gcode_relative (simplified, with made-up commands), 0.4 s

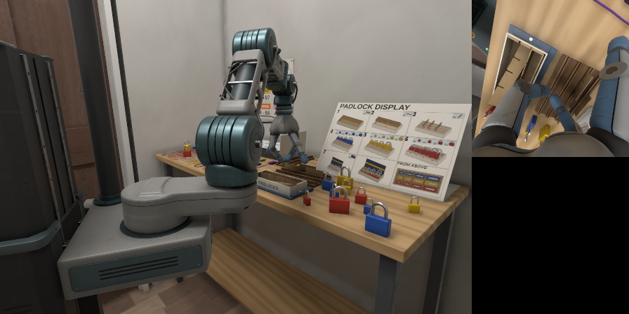R 507 297 900, 0 -6 -100, 100 10 0, 5, tips 0 -13 155, 122 0 140, 0 11 155, -123 0 139. Base. Camera 90 -569 1146, 25 94 -24, 96 -27 -4

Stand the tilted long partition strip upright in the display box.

G91 G1 X46.2 Y44.4 Z-9.5 A-2.8 B-0.1 C17.0 S12.0
M100 (thumb) 0.0 -1.9 2.1
M100 (index) 1.6 0.0 -1.7
M100 (middle) 0.0 3.3 2.6
M100 (ring) -1.1 0.0 -0.6
